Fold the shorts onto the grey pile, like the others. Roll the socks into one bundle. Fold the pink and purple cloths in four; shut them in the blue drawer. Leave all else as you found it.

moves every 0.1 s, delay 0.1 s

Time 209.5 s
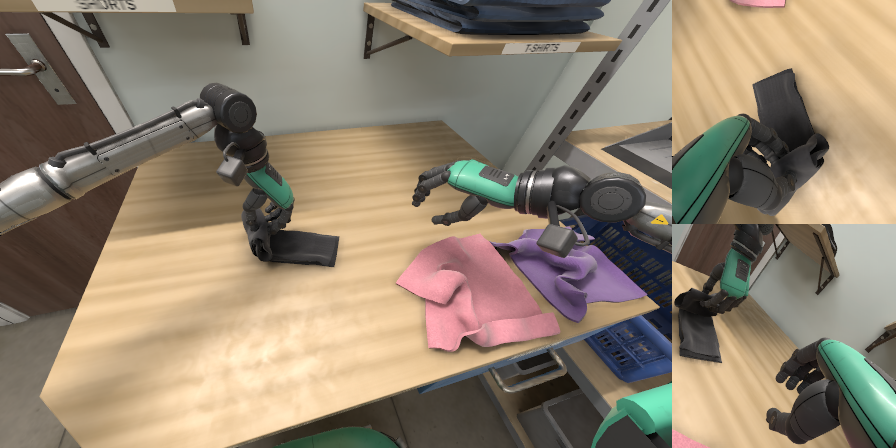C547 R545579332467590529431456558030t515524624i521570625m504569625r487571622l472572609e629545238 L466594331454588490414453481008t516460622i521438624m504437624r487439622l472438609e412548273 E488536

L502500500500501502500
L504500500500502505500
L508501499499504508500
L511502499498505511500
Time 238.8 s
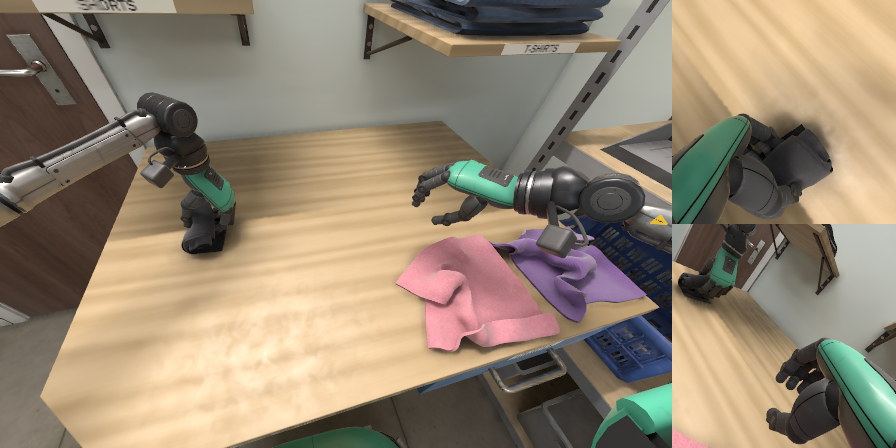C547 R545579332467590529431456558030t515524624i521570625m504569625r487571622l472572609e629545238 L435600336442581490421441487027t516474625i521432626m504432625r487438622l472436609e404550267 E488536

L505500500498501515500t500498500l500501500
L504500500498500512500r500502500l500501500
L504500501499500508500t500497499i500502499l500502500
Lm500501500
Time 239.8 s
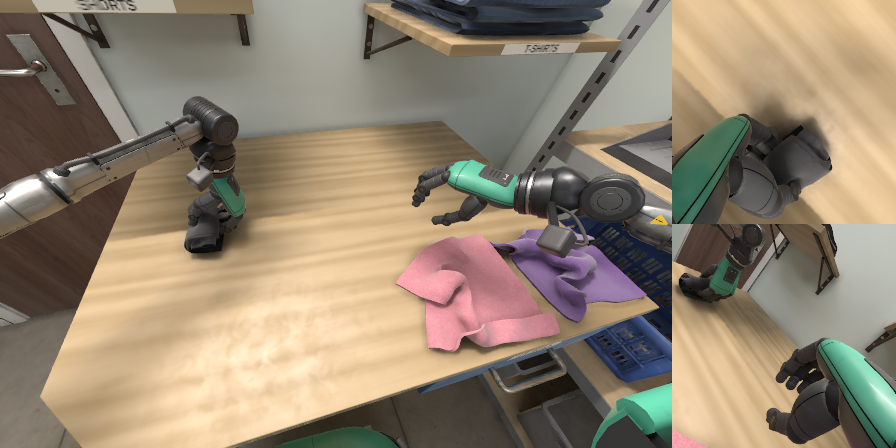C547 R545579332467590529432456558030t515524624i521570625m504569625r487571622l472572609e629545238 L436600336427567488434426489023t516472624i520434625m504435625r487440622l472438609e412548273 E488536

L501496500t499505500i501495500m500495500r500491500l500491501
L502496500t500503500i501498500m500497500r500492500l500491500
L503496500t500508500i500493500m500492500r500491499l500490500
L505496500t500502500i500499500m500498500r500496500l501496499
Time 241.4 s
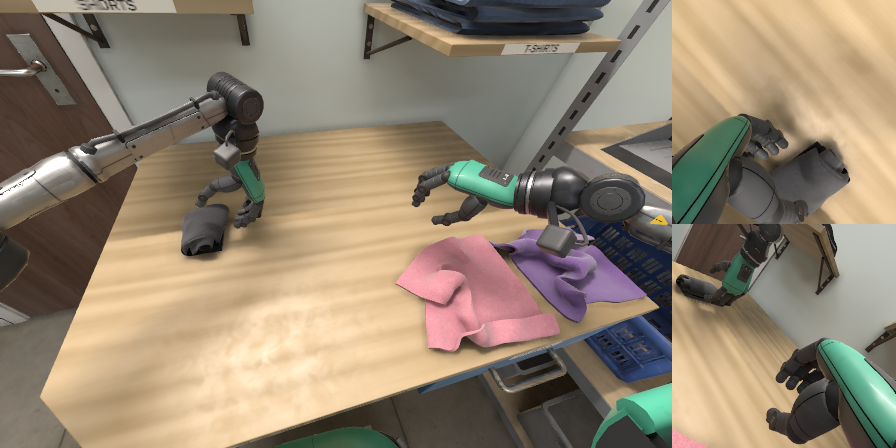C547 R545579332467590529432456558030t515524624i521570625m504569625r487571622l472572609e629545238 L447591338427567488434426489064t515493624i521414625m504414626r487413622l472411609e419545277 E488536

hold
hold
L503497498500499498500l500501500
L506493496501498495500t500499500r500501500l500502500
L509488493502495491500t500494500i500502500m500502500
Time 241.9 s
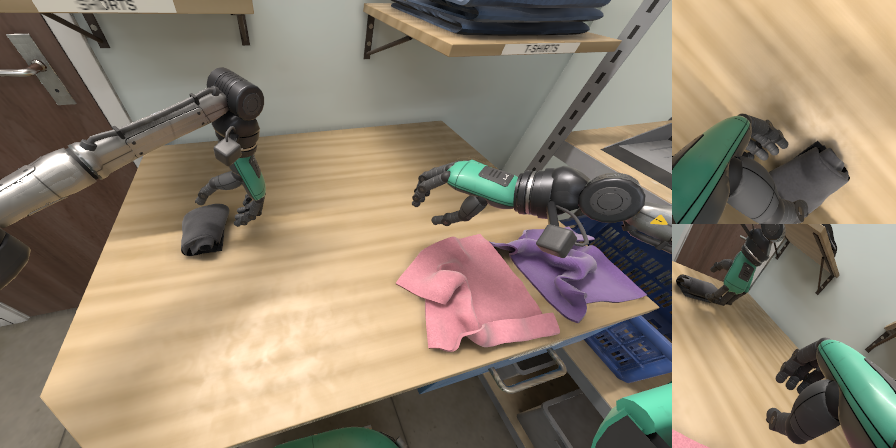C547 R545579332467590529431456558030t515524624i521570625m504569625r487571622l472572609e629545238 L448590338427568487433426489064t515493624i521414625m504414626r487413622l473411609e419545277 E488536

L511484491503492487500t500497500r500502500l500502500e485498494
L513482490504491485500t500497500i500502500r500502500
L512482490504491484500t500493500i500505500m500503500r500502500
L510485490505491484500t500499500i500501500m500501500l500501500
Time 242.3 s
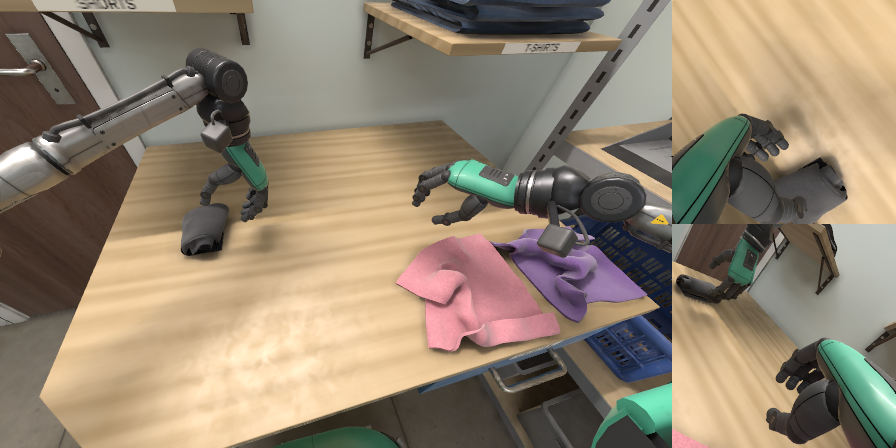C548 R545578332467590529431456558030t515524624i521570625m504569625r487571622l472572609e629545238 L454584334443581485423441477058t515489624i521416625m504416626r487415622l473414609e412545274 E488536

L508487490506490484500t500495500i500503500m500502500r500502500
L506489490507490485500t500503500i500499500r500501500
L505490490507490486500t500502500i500501500r500501500l500501500
L504490490508490486500
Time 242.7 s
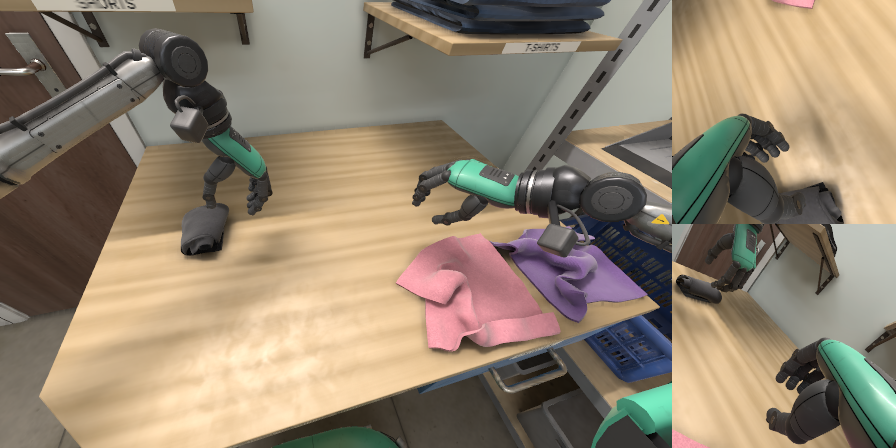C547 R545578332467590529432456558030t515524624i521570625m504569625r487571622l472572609e629545238 L458579330463592487416461462053t515486624i521418625m504418626r487417622l473415609e404548267 E488536

L504491490508489486500m500501500r500501500
L504492491508489486500
L503493491508490486500t500499500r500501500
L502493491508490486500
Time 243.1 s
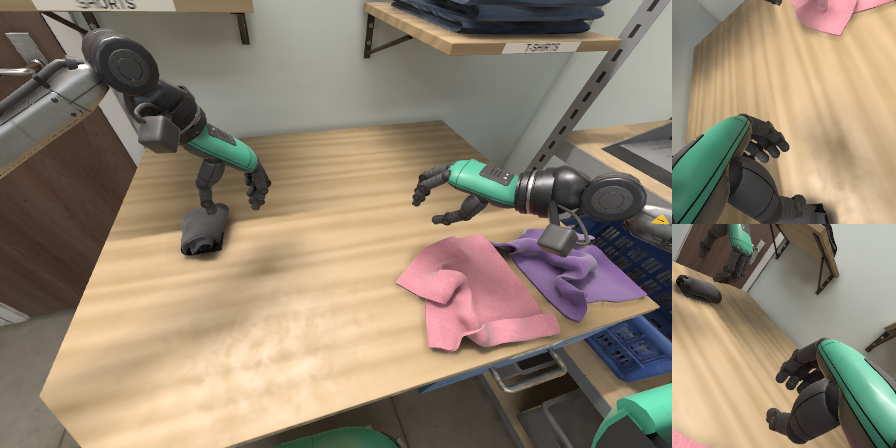C547 R545578332467590529432456558030t515524624i521570625m504569625r487571622l472572609e629545238 L460576327481598493417480448054t515488624i521419625m504418626r487418622l473416609e398552261 E488536

L502494491508490486500r500501500l500501500
L501496492508490486500i500501500m500501500
L500498493507491487500
L500499495505493490500
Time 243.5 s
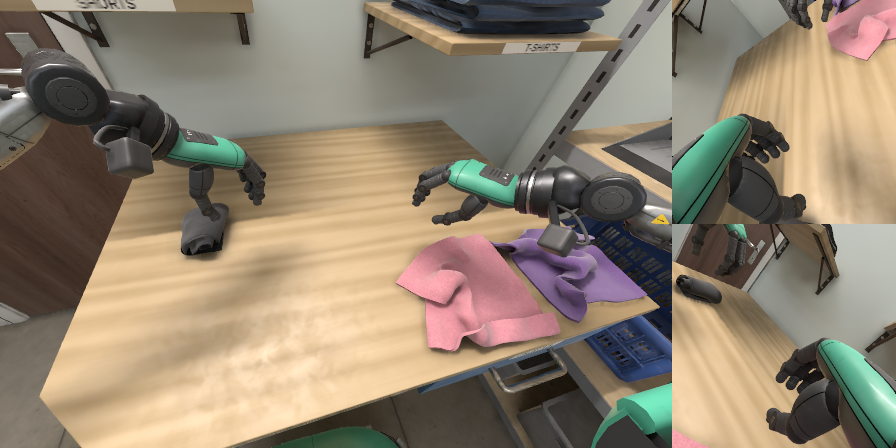C547 R545578332467590529432456558030t515524624i521570625m504569625r487571622l472572609e629545238 L462574324500600504424503436053t515487624i521419625m504419626r487419622l473417609e390556250 E488536

L500499497503496494500
L500499499502498497500
L500500499
hold
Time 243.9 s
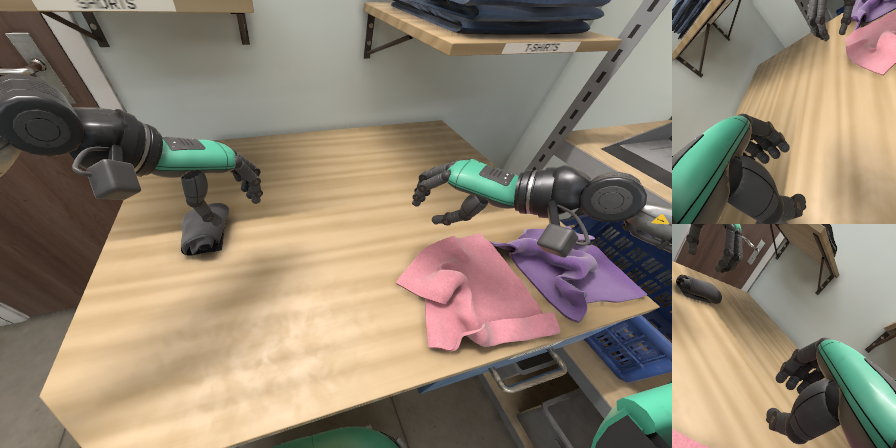C547 R545578332467590529432456558030t515524624i521570625m504569625r487571622l472572609e629545238 L462573323510599510429514431052t515487624i521419625m504419626r487419622l473417609e387558244 E488536

hold
L500500500
hold
R499498500500500501500
R498495501502499502500
R496491502503499504500
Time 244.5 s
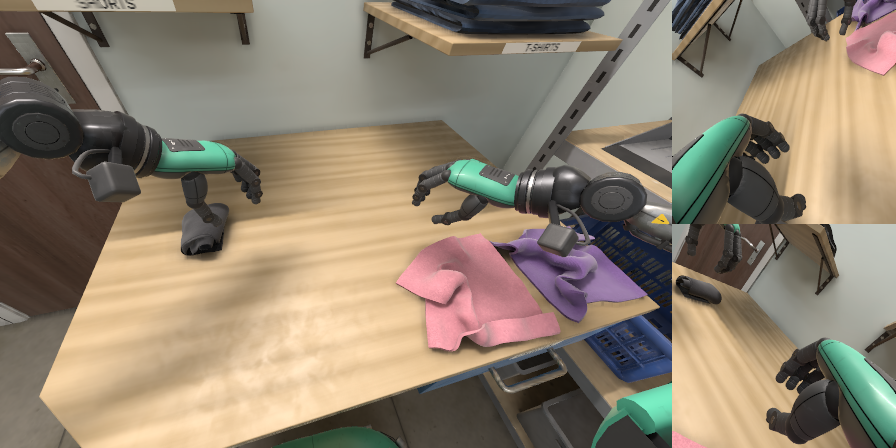C547 R545578332466590529432456558030t515524624i521570625m504569625r487571622l472572609e629545238 L462574323510599510429514431052t515487624i521420625m504419626r487419622l473417609e387558244 E488536

R495487503505499506500e501498498
R494483504506499508500e500497500
R495480506507499509500e500499500
R497476509508501511500e500498500
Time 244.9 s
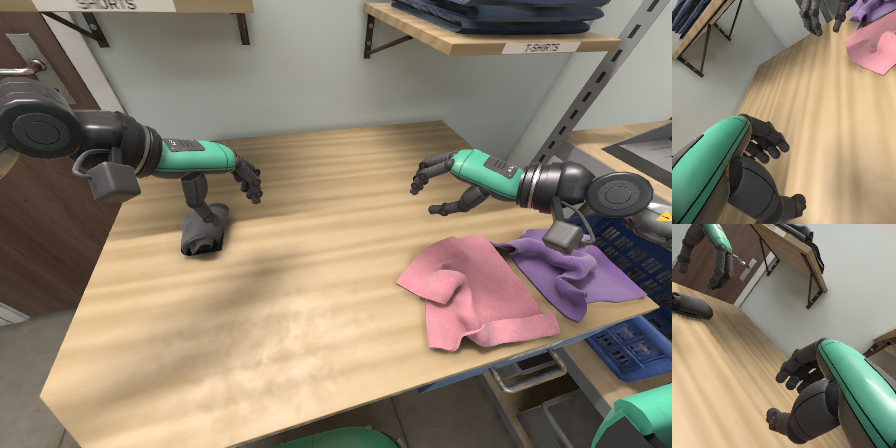C547 R542572333458584534435446553030t515524624i521570625m504569625r487571622l472572609e629545238 L462574323510599510429514431052t515487624i521420625m504419626r487419622l473417609e387558244 E488536

R499474512510503512500e500499499
R503472514510506512500e500500498
R508471517510508511500e500500499
R513472520510511511500e500500499
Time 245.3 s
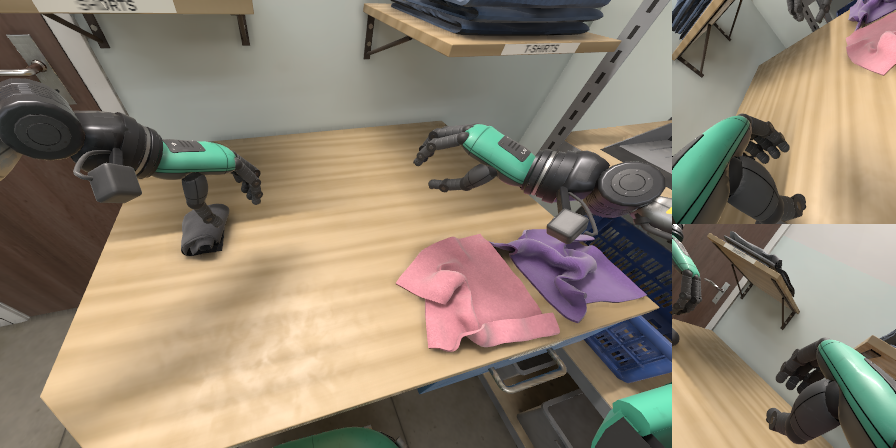C547 R543560340447569549450428548030t515524624i521570625m504569625r487571622l472572609e629544237 L462574323510599510429514431052t515487624i521420625m504419626r487419622l473417609e387558244 E488536

R519475523509514510500e500500499
R525480524506518508500
R531485524504520506500e500499498
R534491523501521504500e499501500
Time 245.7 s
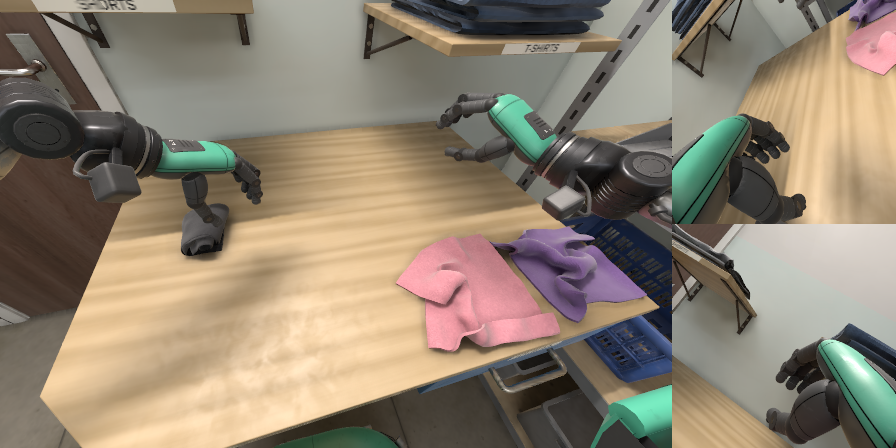C547 R551551349451559564468419550030t515524624i521570625m504569625r487571622l472572609e629544237 L462574323510599510429514431052t515487624i521420625m504419626r487419622l473417609e387558244 E488536

R538501522497521502500e500503498
R538510518492521499500e500499500
R538517513489520497500e500499499
R534523506485517495500e500499499
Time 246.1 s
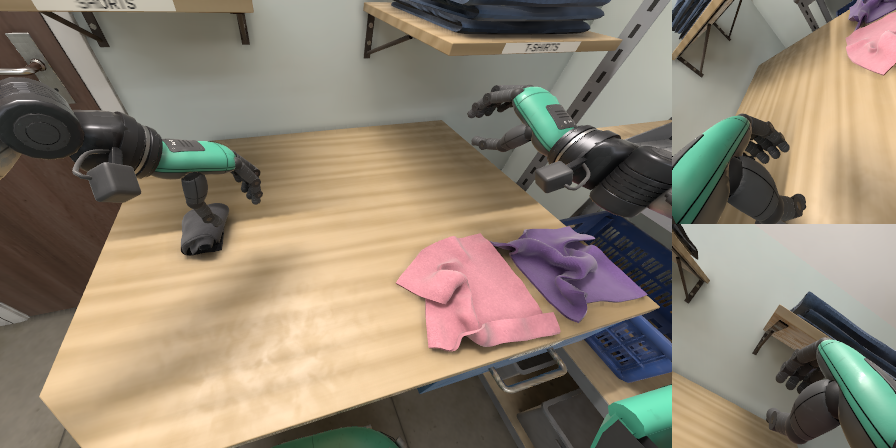C547 R568554358473564572487424563030t515524624i521570625m504569625r487571622l472572609e629543236 L462574323510599510429514431052t515487624i521420625m504419626r487419622l473417609e387558244 E488536

R531528500483514494500e500500498
R526532495480511493500e500499500
R522533491478508493500e500499501
R516532486478504493500e500499501
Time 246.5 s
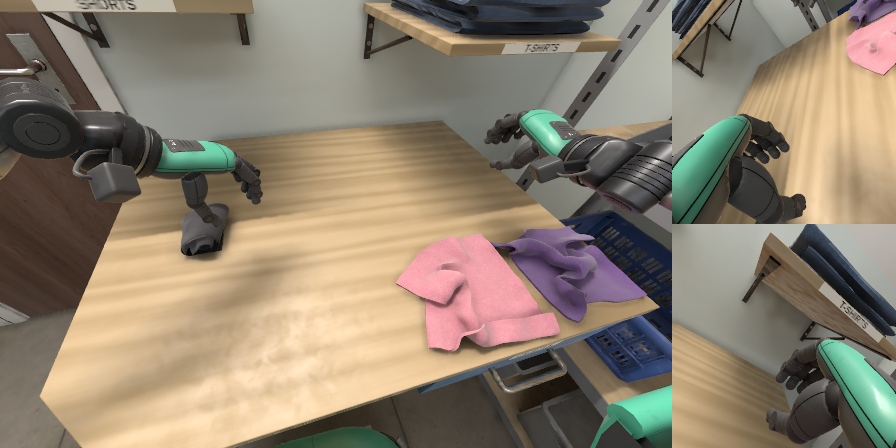C547 R579566357489581558492441580030t515524624i521570625m504569625r487571622l472573609e629544236 L462574323510599510429514431052t515487624i521420625m504419626r487419622l473417609e387558244 E488536

R511529482478501494500e500500501
R506527480479498495500e500499502
R502522480480496496500e500499503
R499519480482495497500e500500503
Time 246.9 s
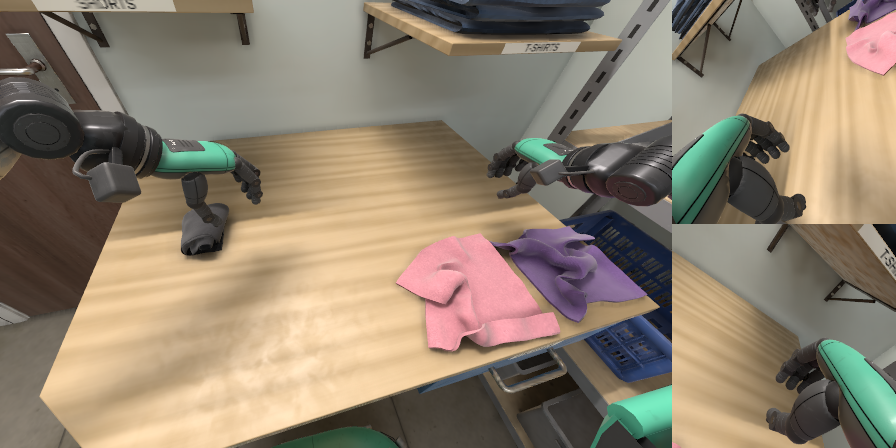C547 R584578349497595532489468594030t515524624i521570625m504569625r487571622l472573609e629543236 L462574323510599510429514431052t515487624i521420625m504419626r487419622l473417609e387558244 E488536

R498514481485494498500e500500502
R498511483488494498500e500500501 Le499497500
R498507487491495499500e500499501
R498504492494497500500e500500501
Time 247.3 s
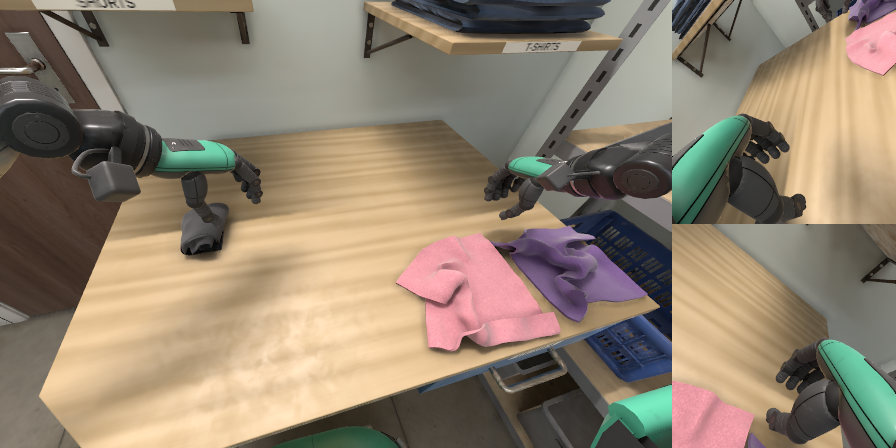C548 R583584341498599512480488597030t515524624i521570625m504569625r487571622l472573609e629543237 L462573323510599510429514431052t515487624i521420625m504419626r487419622l473417609e387558244 E488536

R499503495
R499500499
hold
hold
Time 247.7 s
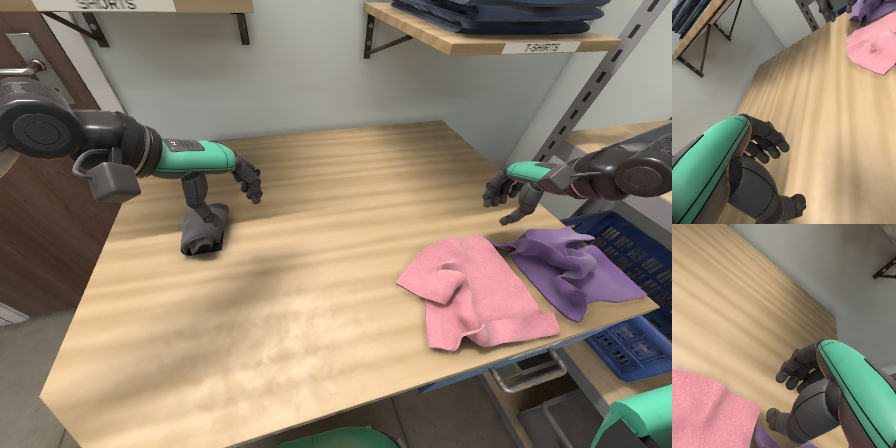C547 R583585339498600509479491597030t515524624i521570625m504569625r487571622l472573609e629543237 L462574323510599510429514431052t515487624i521420625m504419626r487419622l473417609e387557244 E488536

hold
L506500498500497500500r500501500
R500501499t500499500i500501500m500501500r500501500 L513501496499494500500r500502500l500501500
R499502499499500499500 L526503493499489500500t500495500i500503500m500502500
R499503499t500498500i500501500m500502500l500501500 L536504491499485500500t500498500i500502500r500502500l500501500
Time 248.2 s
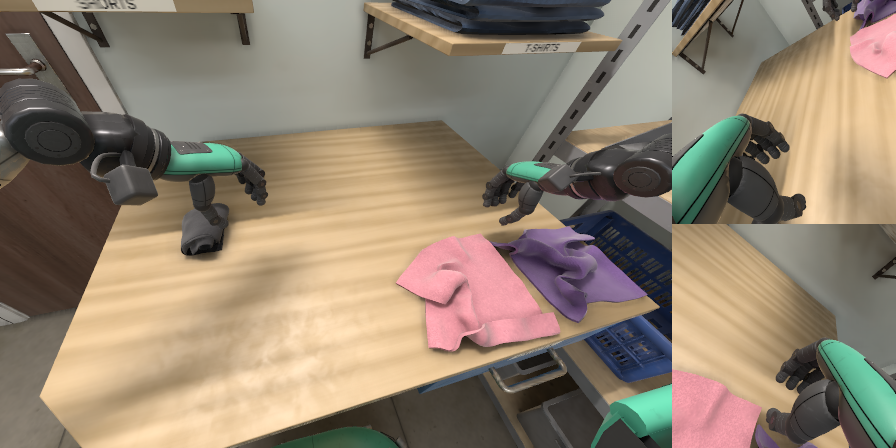C547 R583585339498600509479491597031t515524624i521570625m504570625r487571622l472573609e629543237 L466574322509599510433513427052t515487624i521420625m504420626r487420622l473418609e388557245 E488536

R499504500499499500500 L543505490500482500500t500497500i500502500l500502500
R500505499499499500500i500501500r500501500l500502500 L545507490500481501500t500493499i500504499m500503499r500502500l500502500
R499506499 L546509491499481501500t500498500i500501500m500501500l500502500
R499506499t500499500i500501500m500501500r500501500 L547510492499481500500t500495500i500503500m500503500r500502500l500502500
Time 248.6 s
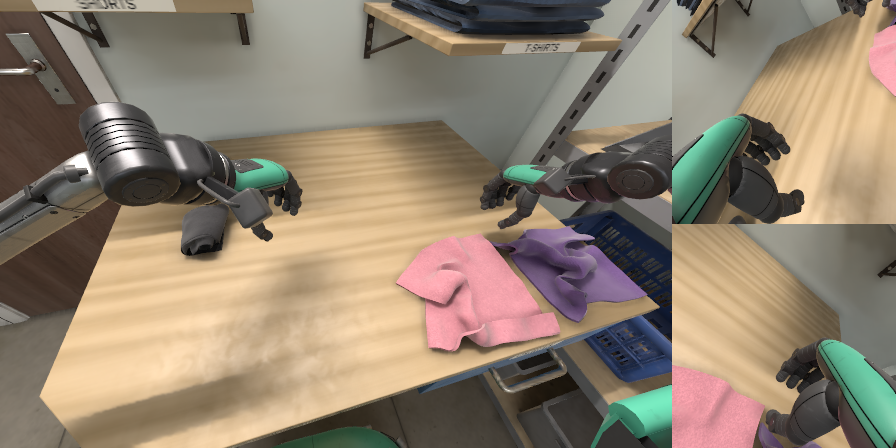C547 R582587339499600507478493597034t515522624i521571625m504572625r487572622l472574609e629543237 L482577319506599511453512412043t515481624i521424625m504423625r487422622l473420609e395561254 E488536

R499506499499499500500 L547510493499480500500t500502500i500500501m500501500
R499507499t500498500i500501500m500501500r500501500l501501500 L546511494499480501500t500501500i500501500m500502500r500502500l500502500
R499507500499500499500 L546512495499481501500
R499508500499500499500i500501500m500501500r500501500l500501500 L547514496499481501500i500501500e557503524
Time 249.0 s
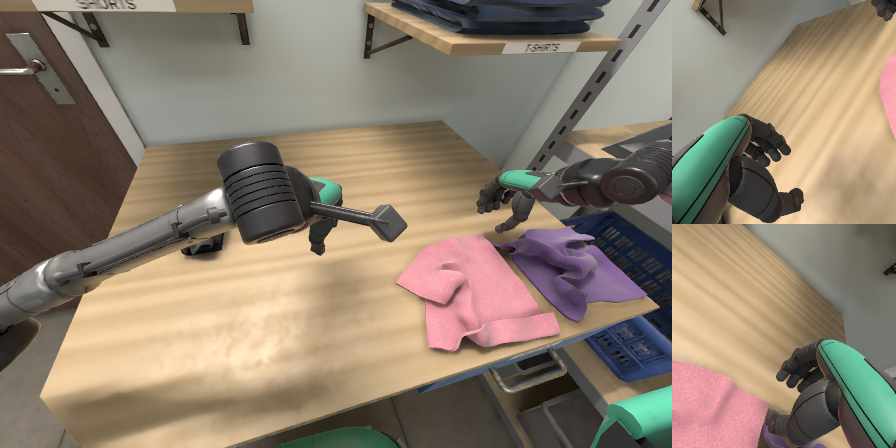C547 R582590339499600506477494597036t514521624i521572625m504573625r487573622l473575609e629543238 L501581316503599510479511403042t515481624i521424625m504424625r487424622l473422609e414565268 E488536

R499508499 L547515497498481500500e559502519
R499509499499499500500i500501500r500501500l500501500 L547516498498482500500e560502513
R499509499 L547519498497482500500e558497510
R499510500499499500500m500501500 L547521498497482500500i500501500r500501500l500501500e555485510
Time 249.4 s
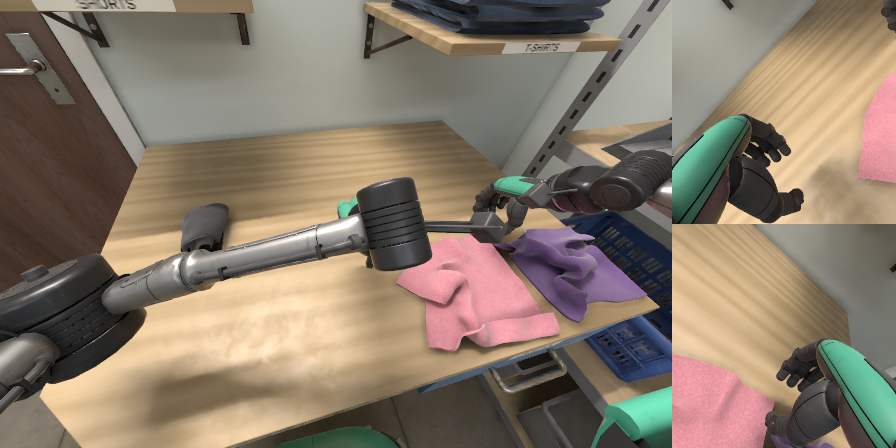C547 R581593338500600504476496597038t514520624i521573625m504573625r487574622l472576609e629542239 L520588316500600508505508400041t515481624i521425626m504425625r487424622l473422609e437566276 E488536

R500511499 L546522500498483500500t500499500m500501500e552476509
R500510499 L542521501498484499500e549474505
R500508499 L532516501498487499500e539478501
R500505500500499500500 L521510501499492499500e526484500
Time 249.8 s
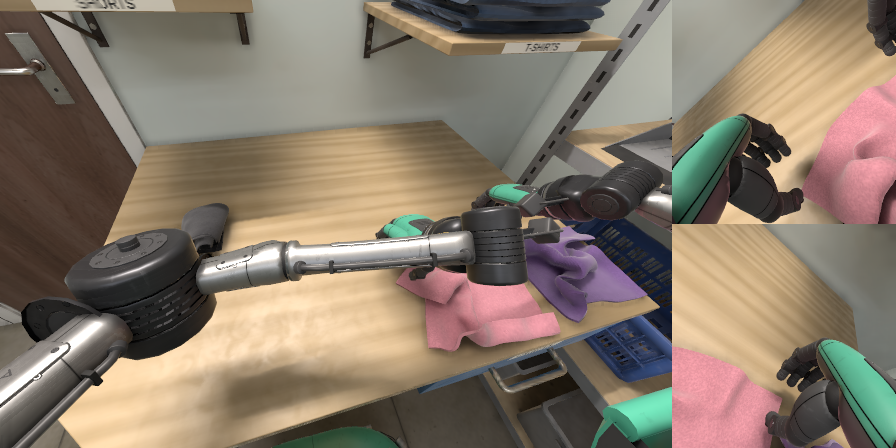C547 R581598338500600504476496597038t514520624i521574625m504574625r487574622l473576609e629542239 L539597316499600504530504405040t515480624i521426626m504426625r487425622l473423609e462557279 E488536

L510505500e512492500
L503502500500499500500
R499499500
hold
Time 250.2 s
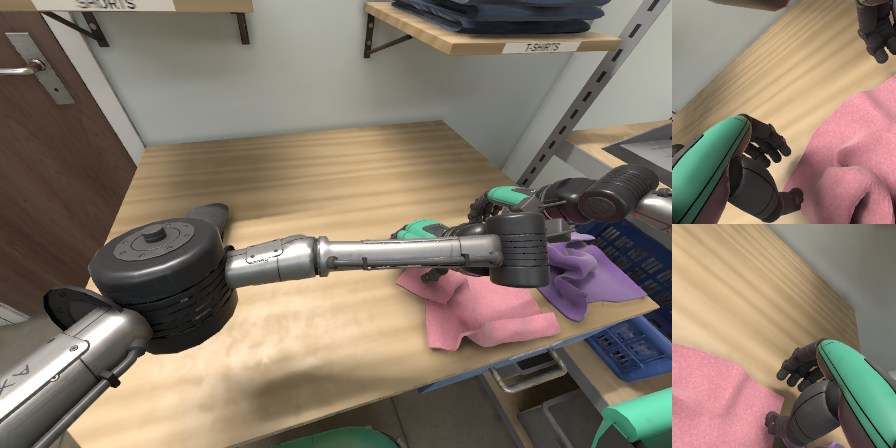C548 R581598338500600503475497597038t514520624i521574625m504574625r487574622l473576609e629542239 L542598316498600503533504406040t515480624i521426626m504426625r487425622l473423609e466554279 E488536

hold
R500502500 L500502500
R499505500 L499506500500499499500
R499510499 L499510499500498499500
R499513498 L499513498500498500500
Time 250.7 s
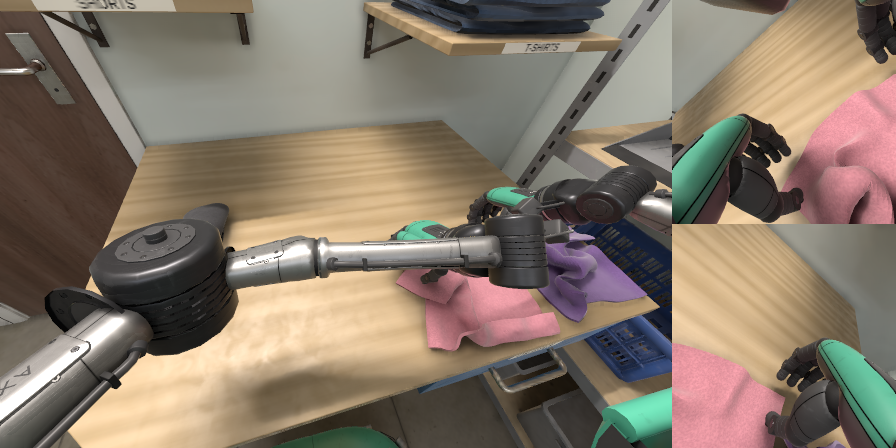C547 R581599338500600503475497597038t514520624i521574625m504574625r487574622l473576609e629542240 L542599316499600503534503406040t515480624i521426626m504426625r487425622l473423609e466555279 E488536

R499513499 L500513498500498500500
R499511500 L500511499
R499508500 L500508500500499500500
R500506500 L500506500
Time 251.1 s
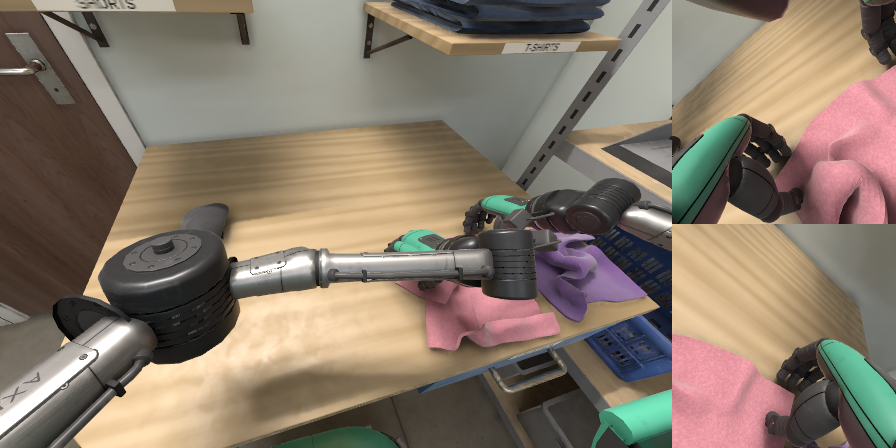C547 R581604338499600503475497597038t514520624i521574625m504574625r487574622l473576609e629541241 L541605315499600503536503407039t515480624i521426626m504426625r487425622l473423609e466558278 E488536

R501505499 L500505500
R501505500t502499501
Lt501501501
Lt501502501
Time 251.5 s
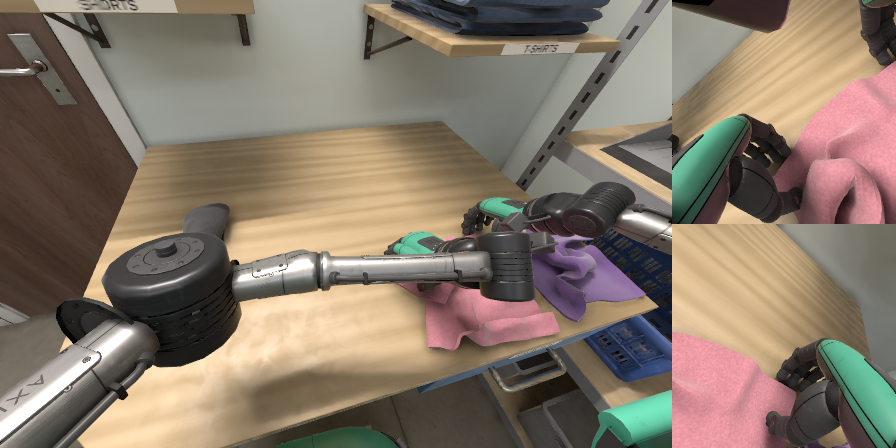C547 R581605338500600504475496597038t514521624i521574625m504574625r487574622l473576609e629541242 L542605316499600503537503407039t515479624i521426626m504426625r487425622l473423609e467558278 E488536

hold
Rt503498501
hold
Rt502501500i500499500r500496500l500496500 Lt501499500i500502500m500501500r500505500l500505500
Rt502506499i499497500m500498500r500494500l500494500 Lt501493499i500505499m500502499r500507500l500507500
Rt501502500i500499500m501500500r500497500l500497500 Lt501487498i500507499m500504499
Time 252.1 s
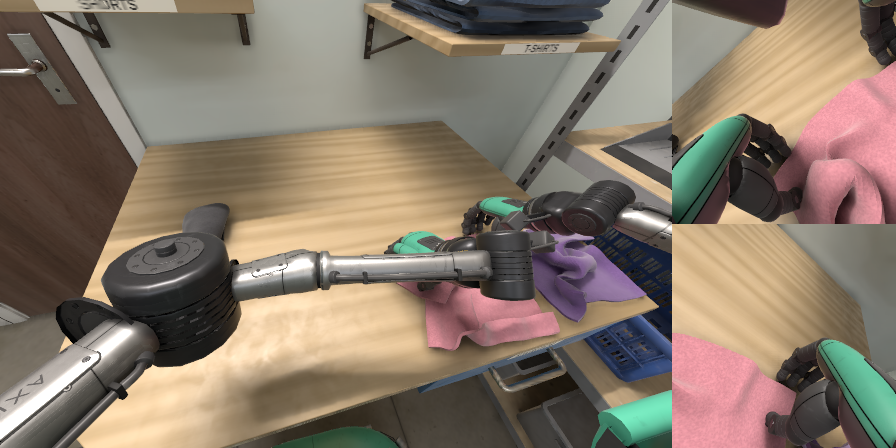C547 R581605338500600503475497597038t514521624i521573625m504574625r487572622l473574609e629541242 L542605316500600503536503407038t515479624i521427626m504426625r487428622l472426609e467558278 E488536

Rt501506499i500498499m500499500r500498500l500498500 Lt501487497i500507498
Rt502511498i500496499m500498499r500498500l500499500 Lt501490499m500503500r500502500l500502500
Lt501498500i500502500r500503500l500503500
Rm500498500l500499500 Lt500503501i500499501
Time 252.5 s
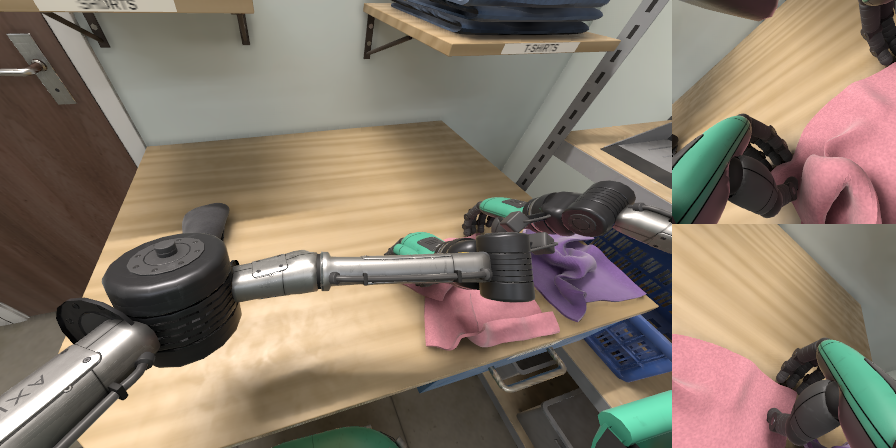C547 R581605338500600503475497597029t514526623i521569625m504572624r487568622l473571609e629541242 L542606316499600503536503407020t515468622i521434624m504430624r488433622l472431609e467558278 E488536

Rt501510498i500495499m500497500r500499500l500498500 Lt500503501i500500501m500501500r500503500l500503500
Rt501510498i500494499m500497500r500499500 Lt500503501i500499500
Rt502516496i500490498m500495499r500498500l500498500 L499503501t500499501i500502500m500502500
Rt501513496i500491498m500495499r500497500l500497500 Lt501495500i500504500m500503500l500501500
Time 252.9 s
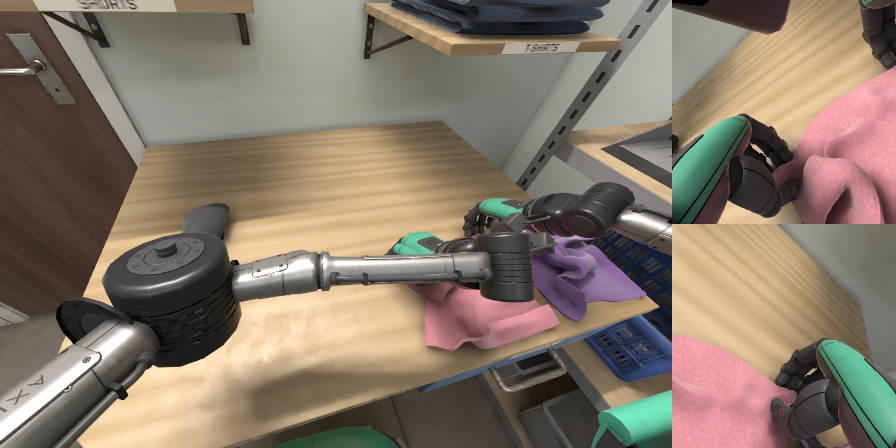C547 R581606338500600503475497597016t516536621i521565624m504569624r487567622l472569609e629541241 L542606316499600503537503407021t515469622i521434624m504432625r488436622l472434609e467558278 E488536

Rt501508498i500494499r500497500l500497500
Rt501501501i499497500r500497500l500496500 Lm500502500r500502500l500502500
Rt500496502i500500501m500499501r500497500 Lt500499500m500502500r500503500l500503500
Rt500495502r500497500l500497500 Lt500501500r500503500
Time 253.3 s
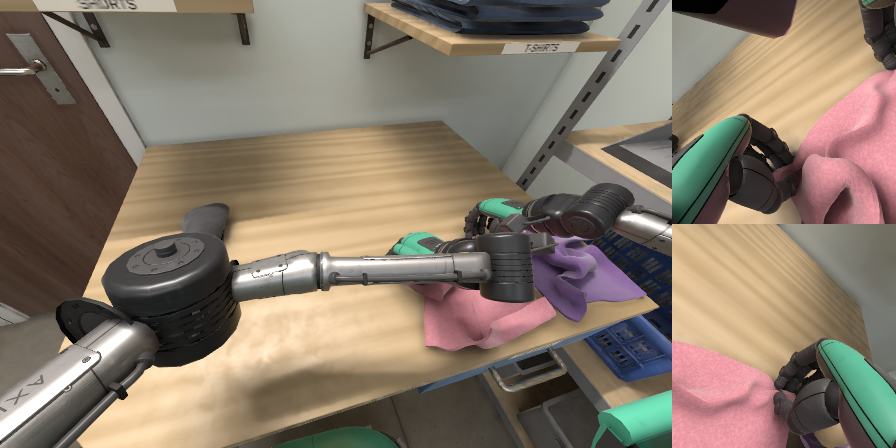C547 R581606338500600504475496597006t516542620i521561624m504565624r487563621l472565609e629541241 L542606316499600503536503407014t516465622i521438625m504435625r488437622l472436609e467558278 E488536

Rt500494502l500498500 Lt500502501l500502500
Rt500499501i500498500m500498500r500498500l500498500 Lt500498500i500502500m500501500r500501500
Rm500498500 Lt501492499i500505499m500503500
Rt501507498i499495498m500496499l500499500 Lt502484494i499509497m500505498r500501500l500501500
Rt501511496i499492498m500494499r500498500l500498500 Lt502481492i499511496m500506498r500502500l500502500
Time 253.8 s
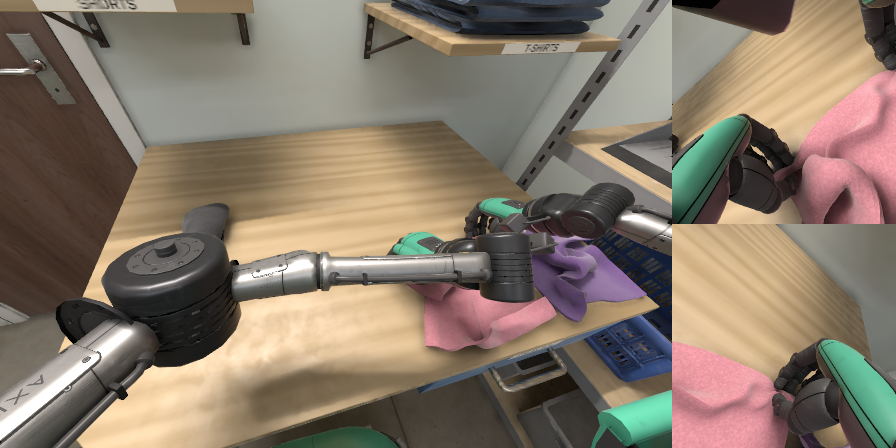C547 R581606338499600504475496597006t516541621i521560624m504564625r487560621l472562609e629541241 L542606316499600503536503407010t516463622i521440624m504437625r488440622l472438609e467558278 E488536

Rt502518492i499488496m500493498 Lt502481492i499511496m500507498r500503500l500502500
Rt503519491i500487495m500493497 Lt502482492i500512496
Rt503521490i500486495m500493498r500498500l500498500 Lt503480490i500514495m500505498l500502500
Rt503522489i500485494 Lt503479489i500516494m500505498r500502500l500502500
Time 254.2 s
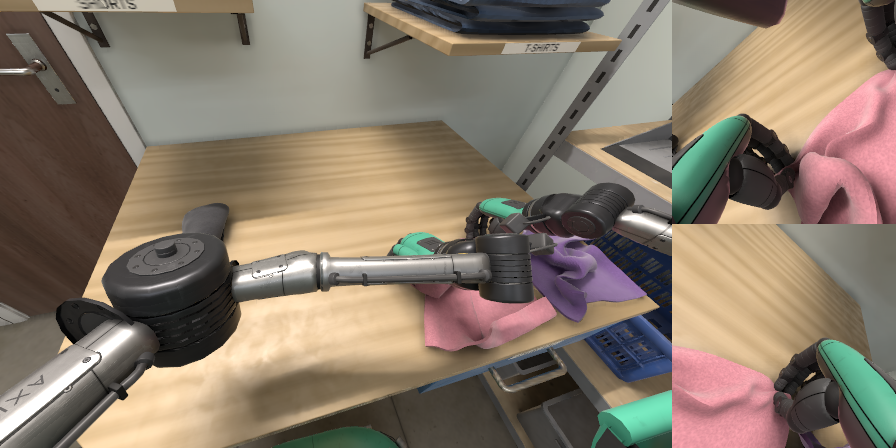C547 R581606338499600504475496597001t516543621i521559624m504560624r487557621l472559609e629541241 L542606316499600503537503407000t516457621i521442624m504443623r488443622l472441609e467558278 E488536

Rm501493497 Lt503478489m500505498l500502500
Rt503522489i499484494m501492497r500498500l500498500 Lm500505498r500502500
Rt503523489m501491497 Li498516494m500506498l500502500
Lt502478489i498517494r500501500
Rt503523488i498483493r500499500 Lr500501500
Rt503524488m500490496r500499500l501499500 Lt503477488i498518493m501506498r500501500l501501500
Li498518493r500502500l501501500
